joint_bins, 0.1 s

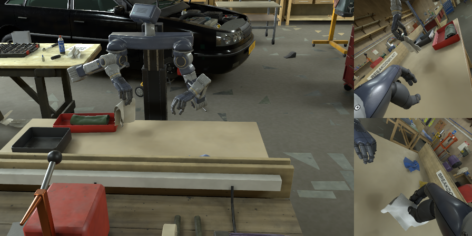R joints 35 88 -66 88 85 -77 1, 533 -75 1041, 0 -2 -100, 64 77 -1, 0, tips 15 40 123, 23 55 126, 5 54 126, -10 43 56, -22 42 51. L joints 74 22 -51 121 70 -93 -40, 401 186 927, 21 -27 -94, -58 74 -34, 30, tips 15 -24 125, 24 -69 125, 6 -69 125, -10 -40 66, -21 -39 60. Torso joints 530. Base. Camera 2213 287 1744, -90 -5 -43, -5 100 -1

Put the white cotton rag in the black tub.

128 130 128 129 126 128 134 0 128 128 128 128 128 128 128 128 128 128 128 128 128 128 128 128 128 128 128 128 128 128 80 128 128 128 128 128 128 128 128 128 128 128 128 128 128 128 128 128 128 128
